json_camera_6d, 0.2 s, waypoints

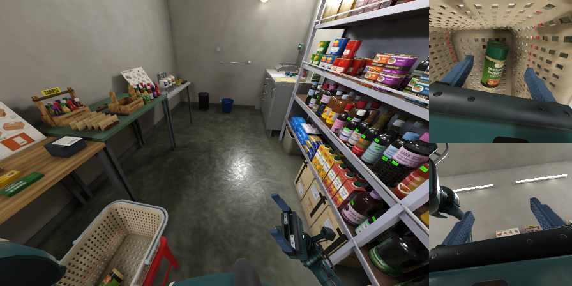R 172 197 401, -62 -74 -24, 34 -53 78, 100. L -491 540 457, 0 82 57, -90 -25 35, 91. Base. Head 10 35. Camera 1299, 0 -82 -57
{"right": {"position": [0.172, 0.197, 0.401], "rotation": [0.705, -0.405, -0.582, 0.336, -0.531, 0.778], "gripper": 0.100}, "left": {"position": [-0.491, 0.540, 0.457], "rotation": [-0.431, 0.519, -0.738, -0.902, -0.245, 0.355], "gripper": 0.091}, "base": [0.000, 0.000, 0.000], "head": [0.175, 0.611]}

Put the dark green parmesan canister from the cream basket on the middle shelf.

{"right": {"position": [0.172, 0.198, 0.401], "rotation": [0.705, -0.405, -0.582, 0.336, -0.531, 0.778], "gripper": 0.100}, "left": {"position": [-0.491, 0.541, 0.457], "rotation": [-0.431, 0.518, -0.739, -0.902, -0.245, 0.354], "gripper": 0.091}, "base": [0.000, 0.000, 0.000], "head": [0.175, 0.612]}
